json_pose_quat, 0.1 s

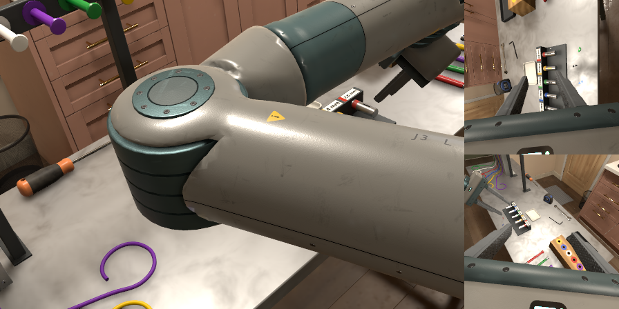R 616 -331 345, 47 64 -61, 78 -63 -5, 128. L 609 -9 154, 57 -26 -78, -82 -9 -57, 60. Camera 203 551 581, 63 -45 -63, -66 -74 -13
{"right": {"position": [0.616, -0.331, 0.345], "rotation": [0.213, -0.814, -0.377, -0.387], "gripper": 0.128}, "left": {"position": [0.609, -0.009, 0.154], "rotation": [0.115, -0.667, 0.666, -0.313], "gripper": 0.060}}

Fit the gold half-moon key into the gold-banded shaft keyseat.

{"right": {"position": [0.617, -0.331, 0.345], "rotation": [0.212, -0.814, -0.377, -0.387]}, "left": {"position": [0.608, -0.008, 0.156], "rotation": [0.116, -0.665, 0.665, -0.321]}}
